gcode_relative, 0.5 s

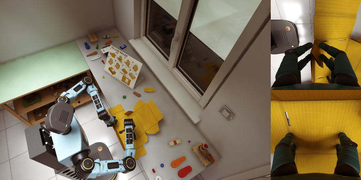R 446 -45 764, 2 0 -100, 3 100 0, 112, tips 19 -66 131, 19 66 131, -19 66 131, -19 -66 131. L 350 99 798, 24 0 -97, 97 -2 24, 15, tips 19 16 131, 19 -16 131, -19 -17 132, -19 18 132. Base. Camera 240 -523 2197, 27 49 -83, 88 -48 0

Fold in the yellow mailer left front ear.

T1 G91 G1 X0.0 Y-0.5 Z0.0 A0.0 B0.0 C0.0 S101.5
T2 G91 G1 X-1.4 Y5.1 Z4.6 A0.0 B0.0 C0.0 S15.3
T2 M100 (ring) 0.0 -1.8 -0.4
